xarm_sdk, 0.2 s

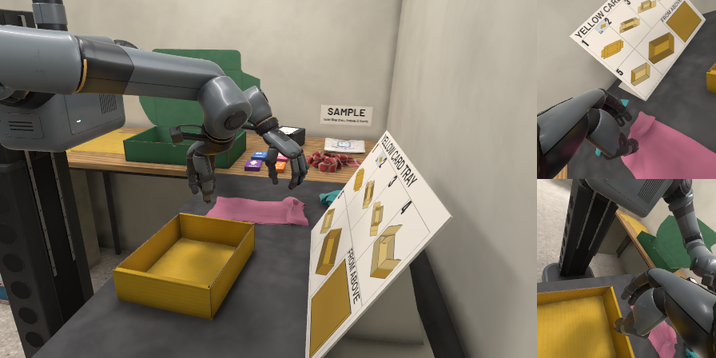R 435 -135 147, -1 0 -100, -60 80 1, 35, tips 17 21 124, 26 72 125, 6 72 125, -15 73 121. L 584 77 100, 0 0 -100, -94 34 0, 34, tips 16 -22 124, 26 -72 125, 6 -72 125, -15 -73 121. Base. Camera 680 -813 444, -14 92 -35, 99 16 1
right.set_servo_cartesian([434.8, -135.4, 147.4, 179.7, -0.1, -143.0])
right.set_gripper_position(307)
right.move_thumb(16.6, 20.9, 123.9)
right.move_index(25.8, 72.2, 124.8)
right.move_middle(5.6, 72.0, 124.6)
right.move_ring(-14.9, 72.6, 121.2)
left.set_servo_cartesian([583.5, 76.8, 99.6, -179.9, 0.0, -109.6])
left.set_gripper_position(298)
left.move_thumb(16.4, -21.8, 123.9)
left.move_index(25.8, -72.0, 125.0)
left.move_middle(5.6, -71.8, 125.1)
left.move_ring(-14.9, -72.7, 121.2)
base.move(0.0, 0.0, 0.0)

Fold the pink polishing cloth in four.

right.set_gripper_position(310)
right.move_thumb(16.3, 20.5, 123.5)
right.move_index(25.9, 72.1, 124.8)
right.move_middle(5.6, 71.5, 124.3)
right.move_ring(-15.3, 72.6, 121.2)
left.set_servo_cartesian([569.8, 74.8, 104.7, -179.9, 0.0, -117.9])
left.set_gripper_position(300)
left.move_thumb(16.5, -21.5, 123.9)
left.move_index(25.5, -72.1, 125.0)
left.move_middle(5.6, -71.9, 125.1)
left.move_ring(-15.3, -72.7, 121.2)
base.move(-0.1, 0.0, 0.0)
